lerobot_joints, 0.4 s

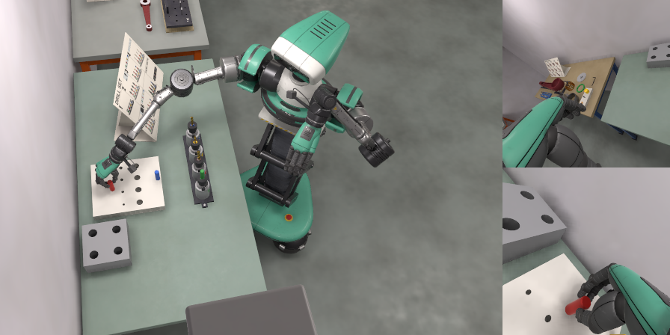R joints 93 47 -111 44 -98 44 -141, 657 -515 94, 0 0 -100, 85 -52 0, 14, tips 14 31 125, 24 60 126, 6 61 125, -10 40 62, -21 39 56. L joints 119 38 -58 92 81 -115 50, 438 154 539, 0 0 -100, -100 0 0, 96, tips 15 12 123, 21 -106 124, 4 -106 125, -13 -107 122, -28 -104 102. Torso joints 314. Base. Camera 1299 337 1834, -49 -19 -85, -47 88 8
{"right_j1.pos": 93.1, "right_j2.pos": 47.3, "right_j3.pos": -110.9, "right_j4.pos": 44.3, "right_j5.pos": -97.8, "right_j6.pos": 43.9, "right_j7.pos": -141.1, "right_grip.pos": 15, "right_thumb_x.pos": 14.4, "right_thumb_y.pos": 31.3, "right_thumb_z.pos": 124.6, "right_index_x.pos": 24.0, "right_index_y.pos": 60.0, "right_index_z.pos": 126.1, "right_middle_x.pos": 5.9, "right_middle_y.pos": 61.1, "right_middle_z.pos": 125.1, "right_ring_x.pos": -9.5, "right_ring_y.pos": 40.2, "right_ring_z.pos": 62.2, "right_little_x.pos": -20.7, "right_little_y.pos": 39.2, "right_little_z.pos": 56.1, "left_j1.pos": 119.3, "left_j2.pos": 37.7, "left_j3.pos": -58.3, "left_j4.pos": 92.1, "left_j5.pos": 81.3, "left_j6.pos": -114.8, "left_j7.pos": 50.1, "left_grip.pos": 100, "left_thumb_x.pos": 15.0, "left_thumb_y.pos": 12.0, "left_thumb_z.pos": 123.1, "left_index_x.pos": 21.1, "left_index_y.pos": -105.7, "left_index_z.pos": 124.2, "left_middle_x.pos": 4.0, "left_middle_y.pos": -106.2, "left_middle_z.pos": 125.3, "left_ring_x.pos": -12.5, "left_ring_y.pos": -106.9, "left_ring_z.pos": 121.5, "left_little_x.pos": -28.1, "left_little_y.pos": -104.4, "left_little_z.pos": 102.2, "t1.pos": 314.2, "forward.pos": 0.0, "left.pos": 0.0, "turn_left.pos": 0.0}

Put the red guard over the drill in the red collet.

{"right_j1.pos": 93.9, "right_j2.pos": 47.9, "right_j3.pos": -111.1, "right_j4.pos": 45.6, "right_j5.pos": -98.4, "right_j6.pos": 44.5, "right_j7.pos": -140.5, "right_grip.pos": 0, "right_thumb_x.pos": 15.7, "right_thumb_y.pos": 40.7, "right_thumb_z.pos": 122.3, "right_index_x.pos": 23.2, "right_index_y.pos": 53.9, "right_index_z.pos": 124.2, "right_middle_x.pos": 5.7, "right_middle_y.pos": 58.1, "right_middle_z.pos": 123.8, "right_ring_x.pos": -10.0, "right_ring_y.pos": 41.1, "right_ring_z.pos": 58.7, "right_little_x.pos": -21.2, "right_little_y.pos": 40.5, "right_little_z.pos": 53.0, "left_j1.pos": 119.3, "left_j2.pos": 37.7, "left_j3.pos": -58.3, "left_j4.pos": 92.1, "left_j5.pos": 81.4, "left_j6.pos": -114.8, "left_j7.pos": 50.1, "left_grip.pos": 100, "left_thumb_x.pos": 15.0, "left_thumb_y.pos": 12.0, "left_thumb_z.pos": 123.1, "left_index_x.pos": 21.1, "left_index_y.pos": -105.7, "left_index_z.pos": 124.2, "left_middle_x.pos": 4.0, "left_middle_y.pos": -106.2, "left_middle_z.pos": 125.3, "left_ring_x.pos": -12.5, "left_ring_y.pos": -106.9, "left_ring_z.pos": 121.5, "left_little_x.pos": -28.1, "left_little_y.pos": -104.4, "left_little_z.pos": 102.2, "t1.pos": 314.2, "forward.pos": 0.0, "left.pos": 0.0, "turn_left.pos": 0.0}
